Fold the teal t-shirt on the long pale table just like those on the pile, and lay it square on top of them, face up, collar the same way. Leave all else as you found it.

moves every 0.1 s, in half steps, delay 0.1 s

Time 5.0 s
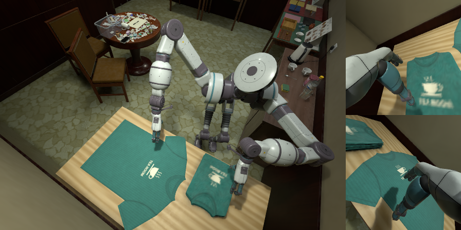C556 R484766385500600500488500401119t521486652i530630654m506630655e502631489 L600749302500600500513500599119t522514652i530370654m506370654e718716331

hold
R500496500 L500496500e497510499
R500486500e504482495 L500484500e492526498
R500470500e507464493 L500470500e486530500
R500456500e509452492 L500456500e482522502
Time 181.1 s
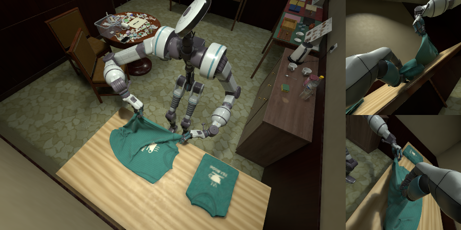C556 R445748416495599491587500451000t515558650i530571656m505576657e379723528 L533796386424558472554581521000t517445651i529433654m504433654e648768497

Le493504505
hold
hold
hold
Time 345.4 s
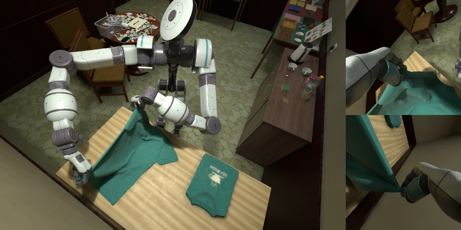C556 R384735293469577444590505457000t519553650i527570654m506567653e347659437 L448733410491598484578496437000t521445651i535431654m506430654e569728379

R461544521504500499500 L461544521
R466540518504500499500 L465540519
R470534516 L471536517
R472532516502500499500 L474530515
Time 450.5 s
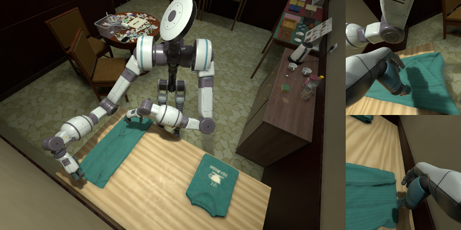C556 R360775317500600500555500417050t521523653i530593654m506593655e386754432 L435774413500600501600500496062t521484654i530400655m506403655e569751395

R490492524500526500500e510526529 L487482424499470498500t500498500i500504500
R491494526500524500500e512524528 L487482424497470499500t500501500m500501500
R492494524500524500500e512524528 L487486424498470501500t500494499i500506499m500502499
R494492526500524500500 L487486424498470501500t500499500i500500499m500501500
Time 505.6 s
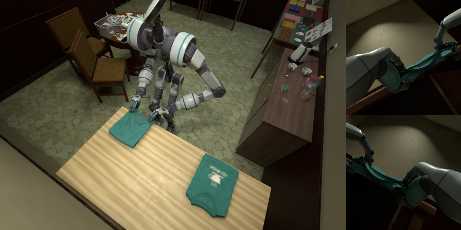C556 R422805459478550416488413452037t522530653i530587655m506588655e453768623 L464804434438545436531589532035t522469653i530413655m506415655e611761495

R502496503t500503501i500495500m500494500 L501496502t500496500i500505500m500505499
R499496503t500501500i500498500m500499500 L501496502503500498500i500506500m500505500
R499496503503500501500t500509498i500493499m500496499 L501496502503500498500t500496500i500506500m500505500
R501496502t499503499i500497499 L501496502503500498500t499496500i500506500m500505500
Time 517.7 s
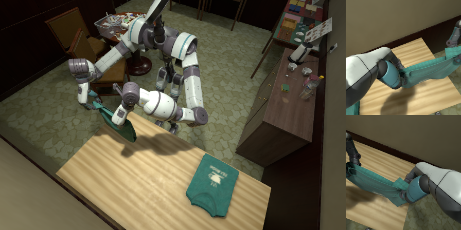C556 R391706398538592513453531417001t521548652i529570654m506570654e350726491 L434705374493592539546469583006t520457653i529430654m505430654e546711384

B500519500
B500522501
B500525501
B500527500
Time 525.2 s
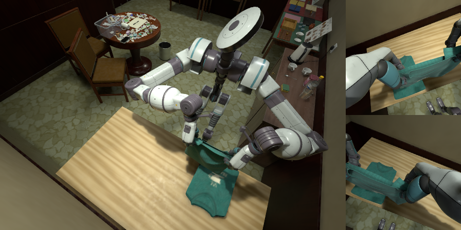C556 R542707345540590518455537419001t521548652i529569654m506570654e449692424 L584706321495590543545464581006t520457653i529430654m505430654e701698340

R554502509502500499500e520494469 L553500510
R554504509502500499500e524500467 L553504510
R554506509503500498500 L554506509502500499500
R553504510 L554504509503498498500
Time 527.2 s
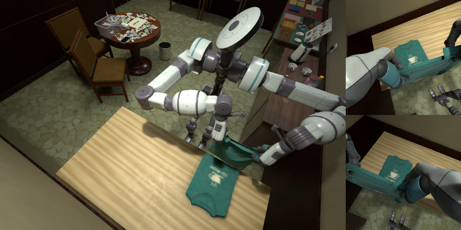C556 R584713353542588522455542421001t521548652i529569654m506570654e468686400 L626711329497588548544458579006t520457653i529430654m505431654e741665377

R511502502502500499500 L514502503502500499500
R508502502 L508502502
R504502499
hold
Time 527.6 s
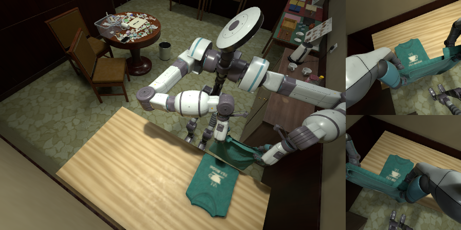C556 R586713354543588523456542421001t521548652i529569654m506570654e470687399 L628712330498588548544458579006t520457653i529430654m505431654e743662380

hold
hold
hold
hold
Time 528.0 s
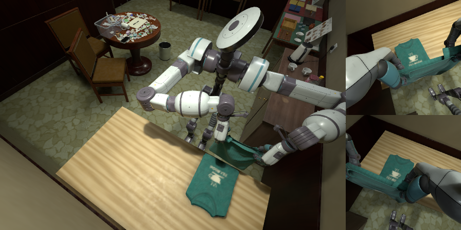C556 R587713354543587523456542421001t521548652i529569654m506570654e470687399 L628712330498588548544458579006t520457653i529430654m505431654e743661380

hold
R499498503
hold
hold
R500500500
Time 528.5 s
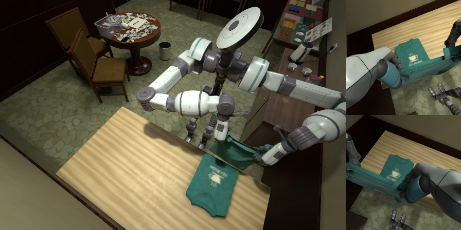C556 R587713354543587523456542421001t521548652i529569654m506570654e470686399 L628712330498588548544458579006t520457653i529430654m505431654e743661380

hold
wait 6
R499504498 L500502500
R498506497 L499506498
R496510498 L498510497
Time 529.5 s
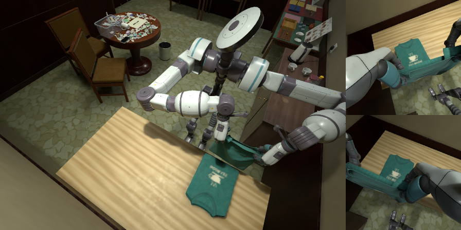C556 R587714354543587523456542421001t521548652i529569654m506570654e470687399 L628712330498588548544458579006t520457653i529430654m505431654e743661380

R495512496 L497512495
R495516496 L495516496
R494518495 L494518495
R493518493 L494520492
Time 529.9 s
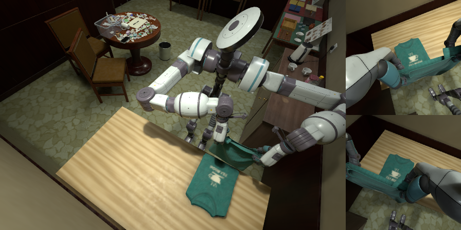C556 R586716353543587523456542421001t521548652i529569654m506570654e470688399 L628715329498588548544458579006t520457653i529430654m505431654e742663379

R492520491 L493520490
R491522487 L492522488
R490526485 L493524486
R490526482 L490526482
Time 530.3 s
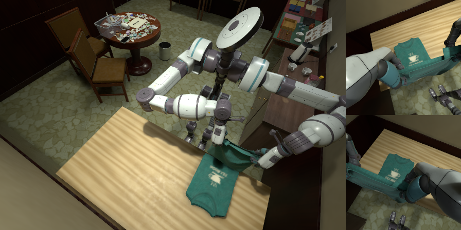C556 R584721351543587523456542421001t521548652i529569654m506570654e469691401 L626719327498588548544458579006t520457653i529430654m505431654e741665377

R489526481 L488526479502500499500
R487526477502500499500e493508507 L487526477
R485528474 L488528475502500499500
R485528474 L488528475
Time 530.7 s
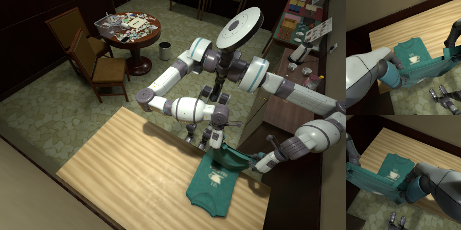C556 R582726347543587524456543421001t521548652i529569654m506570654e468693402 L624724323498587549544457579006t520457653i529430654m505431654e739672373

R484528477 L485528474502500499500
R484526477502500499500 L485526474
R485526474 L486526476
R484526472 L488526475502500499500
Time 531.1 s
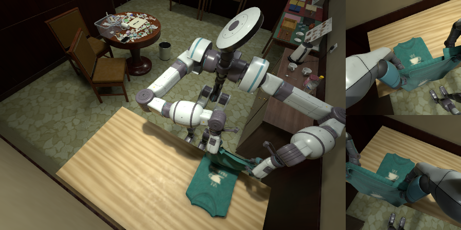C556 R579731342543587525456544422001t521548652i529569654m506570654e467696403 L621730317498587550544456578006t520457653i529430654m505431654e735680368

R485526474502500499500 L485526474
R485526474 L486526473
R485526474 L485524474501500497500m501507497
R482526474 L485524474
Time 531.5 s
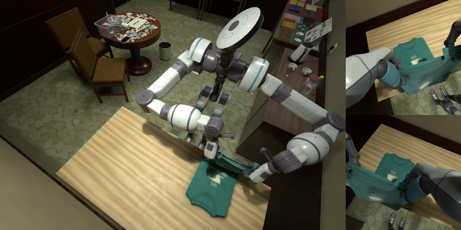C556 R577736337544586526457546422001t521548652i529569654m506570654e467699404 L619734313498586551544455578006t520457653i529430654m505431654e731687363

R483524475502500499500 L485524474502500499500
R484524472 L486526473502500499500
R485524474502500499500 L486526473502500499500
R485526474e501504502 L486526473
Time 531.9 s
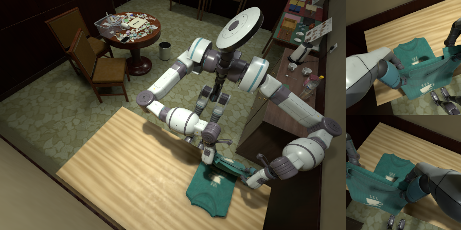C556 R573742331544585527457547423001t521548652i529569654m506570654e467701405 L615740307499585552543453577006t520457653i529430654m506431654e726694359

R485526474502500499500 L485526474502500499500
R485524474 L485524474
R486526476502502499500 L486524476501500497500
R487522477502502499500 L487522477501500497500
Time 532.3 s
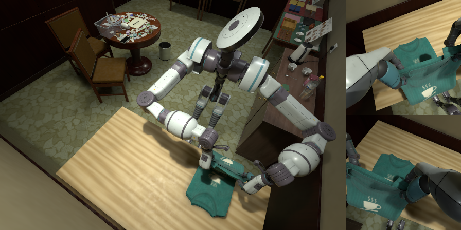C556 R570747326545585528458548423001t521548652i529569654m506570654e468703405 L612745302500585553543452576006t520457653i529430654m506431654e721700356

R488520479 L488522479
R488518482 L490520482502500499500
R489518483500500500500 L492518484
R490516485 L492514484
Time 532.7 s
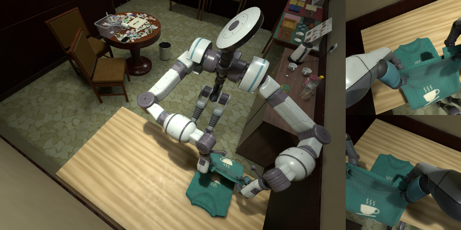C556 R568751322546584529457549424001t521548652i529569654m506570654e469705405 L610749298501584554543451576006t520457653i529430654m506431654e716704353

R493514486502500499500 L493512486500500500500
R494510487 L494510487
R493510490 L495510489502500499500
R495508493 L496508491
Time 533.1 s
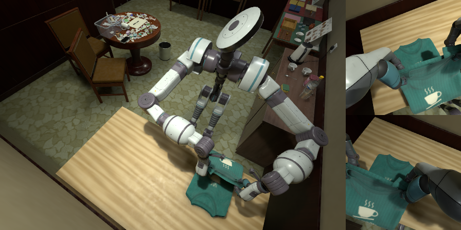C556 R567753319546584529458550424001t521548652i529569654m506569654e470706405 L608752295501584554543451576006t520457653i529430654m506431654e714707352

R497506495 L497506492
R498502497
hold
hold
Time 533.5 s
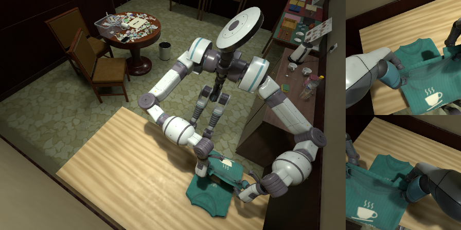C556 R566755318546584529458550424001t521548652i529569654m506569654e470707405 L608753294501584555542450575006t520457653i529430654m506431654e712708351

hold
hold
L500500500
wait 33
R498502497 L498502497
R497504495502500499500 L497504495
R493508490 L494508492
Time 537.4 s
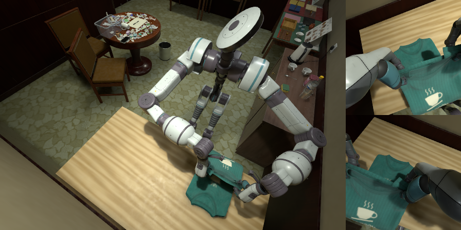C556 R566755318546584529458550424001t521548652i529569654m506569654e470707405 L608753294501584555542450576006t520457653i529430654m506431654e712708351

R492510488502500499500 L494510487502500499500
R490512485502500499500 L492514484
R489514481e504498495 L489516481503500498500e479508487
R487518477502500499500 L488520479503500498500
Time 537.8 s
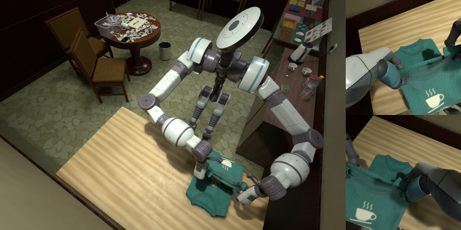C556 R564757316547583530458551425001t521548652i529569654m506569654e471708404 L606755291501583555542449575006t520457653i529430654m506431654e709710349

R485520474503500498500 L488518475503500498500
R483522475503500498500 L485522474
R484522472503500498500 L484522472503500498500
R484522472 L484524472
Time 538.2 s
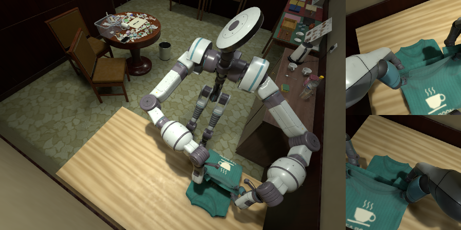C556 R561761311548582532459553426001t521548652i529569654m506569654e472708403 L604759286502582557542447574006t520457653i529431654m506431654e704712346

R484522472503500498500 L485524471503500498500
R484522472504502499500 L485524471503500498500
R485522474506502498500 L485522471505500497500
R485524474505500497500 L485524474505500497500
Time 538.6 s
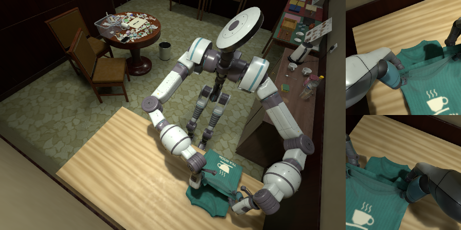C556 R558765305549580535459556428001t521548652i529569654m506569654e475710401 L600764281504580560541444572006t520457653i529431654m506431654e697716343

R484524472505500497500 L484524472505500497500
R484524472503500498500 L484524472504500495500
R484522472503500498500 L485522471504500495500
R485522474503500498500e518498488 L486522473
